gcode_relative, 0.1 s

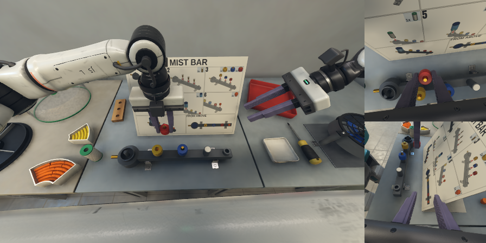R 406 -255 160, 9 68 -73, 99 -13 0, 45. L 377 46 123, 0 0 -100, -1 -100 0, 33. Base. Head -3 54. Camera 143 -4 482, 59 -3 -81, -5 -100 0

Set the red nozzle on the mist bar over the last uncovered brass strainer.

T2 G91 G1 X-7.6 Y-22.4 Z4.9 A-0.1 B0.3 C5.5 S27.6
